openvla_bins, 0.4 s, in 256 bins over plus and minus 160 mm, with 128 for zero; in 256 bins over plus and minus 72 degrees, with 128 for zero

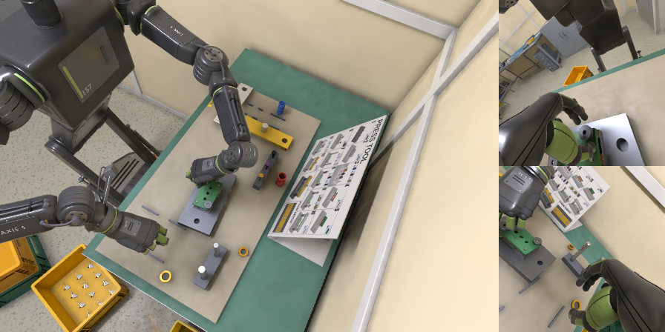R -258 182 798, -7 46 88, 97 22 -4, 37, tips 15 20 125, 24 73 126, 6 72 125, -10 40 66, -21 39 60. L -134 38 967, -7 46 89, 100 9 3, 38, tips 16 -20 125, 24 -72 125, 6 -73 125, -10 -41 61, -22 -40 57. Base. Camera 972, 7 -46 -88

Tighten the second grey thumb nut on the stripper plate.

128 128 128 128 128 128 98 128 128 128 128 128 128 128 128 128 128 128 128 128 128 128 128 127 128 132 100 74 100 128 128 128 128 128 128 128 128 129 128 128 130 128 128 129 128 128 128
